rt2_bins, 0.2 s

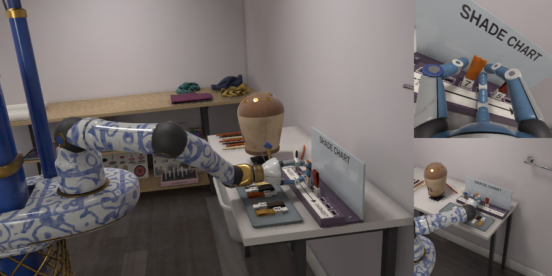R 775 -84 88, 99 -11 -1, -11 -99 -4, 25, tips 0 -38 147, 10 6 146, -10 6 147. Camera 229 -1185 578, 19 94 -29, 97 -22 -8

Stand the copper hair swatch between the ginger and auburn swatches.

0 122 128 128 128 129 128 210 128 128 128 128 128 128 128 128 128
